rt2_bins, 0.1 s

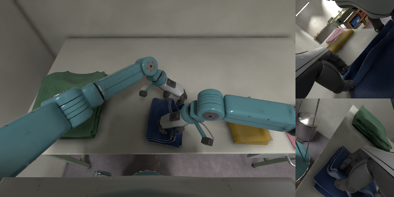R 315 -93 844, -3 -14 -99, 20 97 -15, 29, tips 15 25 124, 21 69 125, 4 69 125. L 453 -119 843, -3 -14 -99, 19 97 -15, 25, tips 15 -27 125, 21 -67 126, 4 -67 125. Base. Head 0 57. Camera 129 0 1376, 54 0 -84, 0 -100 0

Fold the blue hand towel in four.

0 128 127 128 125 129 128 160 128 127 128 128 129 128 128 129 128 128 127 128 125 129 128 170 128 129 128 128 127 128 128 127 128 128 128 128 128 128
